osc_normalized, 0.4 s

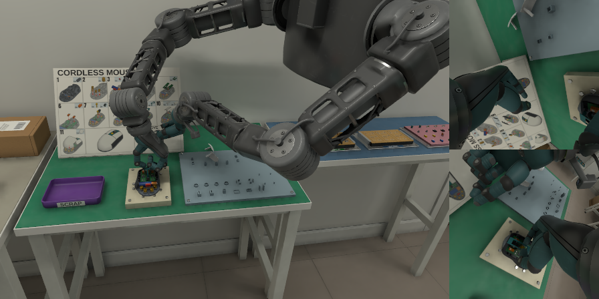R 483 -165 47, 34 -8 -94, -90 25 -35, 3, tips 17 33 107, 18 58 108, 6 43 70, -10 41 63. L 417 -287 81, 77 -39 -51, 63 63 46, 2, tips 15 -34 125, 16 -60 125, 6 -44 74, -10 -41 66. Base. Camera 651 636 587, -40 -77 -50, -90 44 5

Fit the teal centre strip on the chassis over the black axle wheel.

[0.003, -0.002, -0.047, 0.000, 0.000, 0.000, 0.98, 0.000, 0.000, 0.000, 0.000, 0.000, 0.000, 0.000, 0.000, 0.000, 0.000, 0.000, 0.000, 0.000, 0.000, 0.000, 0.000, 0.000, 0.000, 0.94, 0.000, 0.000, 0.000, 0.000, 0.000, 0.000, 0.000, 0.000, 0.000, 0.000, 0.000, 0.000, 0.000, 0.000, 0.000]
